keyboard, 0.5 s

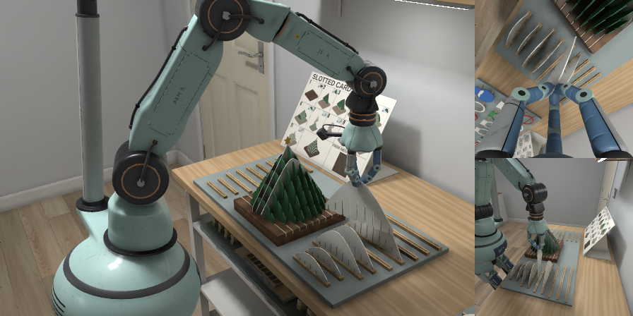R 263 582 1063, -1 100 -1, 70 1 71, 0, tips 0 -9 147, 5 4 146, -6 4 145. Base. Camera 797, -2 43 90, 100 5 0

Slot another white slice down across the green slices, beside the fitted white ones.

> a28 r54 w20 k1 q19 j1 thumb 0 1 0 index 1 -1 0
